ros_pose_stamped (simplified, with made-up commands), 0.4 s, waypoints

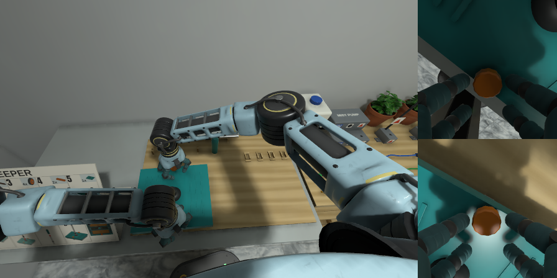R 462 20 86, 0 0 -100, 35 -94 0, 34, tips 18 -25 131, 19 26 131, -19 25 131, -19 -25 131. L 266 53 86, 0 0 -100, 52 -86 0, 34, tips 18 25 131, 19 -25 131, -19 -25 131, -19 24 131. Base. Camera 127 -19 685, 59 -16 -79, -26 -97 0
right_pose: {position: {x: 0.4624, y: 0.0198, z: 0.0860}, orientation: {x: -0.984, y: -0.179, z: 0.000, w: 0.000}}
right_gripper: {position: 0.0343}
right_thumb: {thumb_x: 0.0183, thumb_y: -0.0250, thumb_z: 0.1306}
right_index: {index_x: 0.0186, index_y: 0.0255, index_z: 0.1311}
right_middle: {middle_x: -0.0186, middle_y: 0.0250, middle_z: 0.1308}
right_ring: {ring_x: -0.0186, ring_y: -0.0248, ring_z: 0.1313}
left_pose: {position: {x: 0.2658, y: 0.0535, z: 0.0858}, orientation: {x: -0.963, y: -0.269, z: 0.001, w: 0.000}}
left_gripper: {position: 0.0341}
left_thumb: {thumb_x: 0.0184, thumb_y: 0.0253, thumb_z: 0.1308}
left_index: {index_x: 0.0186, index_y: -0.0250, index_z: 0.1312}
left_middle: {middle_x: -0.0186, middle_y: -0.0248, middle_z: 0.1309}
left_ring: {ring_x: -0.0186, ring_y: 0.0244, ring_z: 0.1308}
base: {forward: 0.0000, left: 0.0000, turn_left: 0.000}

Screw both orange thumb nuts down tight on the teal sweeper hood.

right_pose: {position: {x: 0.4767, y: 0.0082, z: 0.0862}, orientation: {x: -0.773, y: -0.634, z: 0.001, w: 0.000}}
right_gripper: {position: 0.0346}
right_thumb: {thumb_x: 0.0183, thumb_y: -0.0249, thumb_z: 0.1307}
right_index: {index_x: 0.0186, index_y: 0.0254, index_z: 0.1311}
right_middle: {middle_x: -0.0186, middle_y: 0.0248, middle_z: 0.1309}
right_ring: {ring_x: -0.0186, ring_y: -0.0249, ring_z: 0.1312}
left_pose: {position: {x: 0.2810, y: 0.0439, z: 0.0859}, orientation: {x: -0.711, y: -0.703, z: 0.000, w: 0.000}}
left_gripper: {position: 0.0337}
left_thumb: {thumb_x: 0.0183, thumb_y: 0.0255, thumb_z: 0.1308}
left_index: {index_x: 0.0186, index_y: -0.0247, index_z: 0.1311}
left_middle: {middle_x: -0.0186, middle_y: -0.0242, middle_z: 0.1309}
left_ring: {ring_x: -0.0186, ring_y: 0.0247, ring_z: 0.1309}
base: {forward: 0.0000, left: 0.0001, turn_left: 0.000}
